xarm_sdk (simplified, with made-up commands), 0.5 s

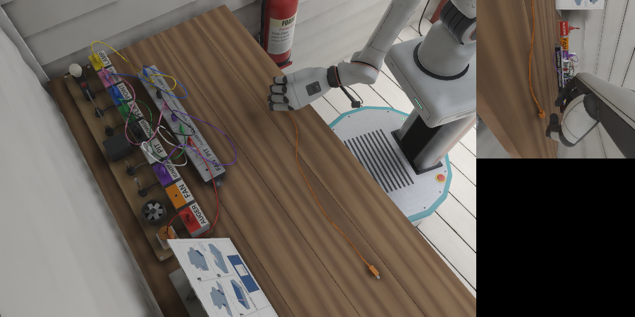R 570 -99 48, 35 -67 -65, 92 38 10, 10, tips 25 44 154, 25 89 157, 9 62 105, -14 57 94, -31 56 84. Base. Camera 947 606 1119, -15 -44 -89, -94 33 0
arm.set_servo_cartesian([570.2, -99.0, 47.8, 171.1, 48.8, 105.6])
arm.set_gripper_position(60)
arm.move_thumb(24.7, 44.3, 154.4)
arm.move_index(25.1, 88.7, 156.7)
arm.move_middle(8.8, 61.6, 105.5)
arm.move_ring(-14.2, 57.1, 93.7)
arm.move_little(-30.5, 55.7, 84.4)
base.move(0.0, 0.0, 0.0)

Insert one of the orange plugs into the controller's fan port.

arm.set_servo_cartesian([575.0, -109.6, 31.0, 171.2, 48.7, 106.2])
arm.move_thumb(24.8, 44.1, 154.4)
arm.move_index(24.7, 88.3, 156.0)
arm.move_middle(8.7, 61.6, 105.6)
arm.move_ring(-14.2, 57.2, 93.6)
arm.move_little(-29.6, 55.3, 83.9)
base.move(0.1, -0.2, 0.0)
